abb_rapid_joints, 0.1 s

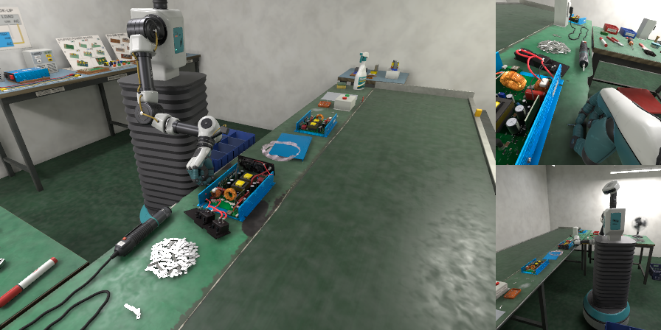R joints 7 21 82 -27 -82 124, 418 -514 -3, 37 -24 -90, -41 -91 7, 0, tips 18 38 106, 19 53 108, 7 44 69, -10 41 61, -21 40 55. Torso joints 330. Base. Camera 812 -1299 556, -26 84 -48, 96 29 0
MoveAbsJ [6.8,20.5,81.5,-27.3,-82.3,124.2], vmax, fine, tool0;
g_MoveTo 0.0;
Set_thumb [17.6,38.4,105.6];
Set_index [18.9,53.3,107.9];
Set_middle [6.8,43.6,68.5];
Set_ring [-9.8,40.7,61.0];
Set_little [-21.4,40.5,54.8];
Set_torso [330.1];
Set_base [0.0,0.0,0.0];

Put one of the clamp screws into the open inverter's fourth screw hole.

MoveAbsJ [6.9,20.8,82.3,-27.1,-82.8,124.0], vmax, fine, tool0;
Set_thumb [17.7,40.8,104.4];
Set_index [19.3,50.7,106.2];
Set_middle [6.8,43.5,68.9];
Set_ring [-9.9,40.9,60.9];
Set_little [-21.1,40.4,54.7];
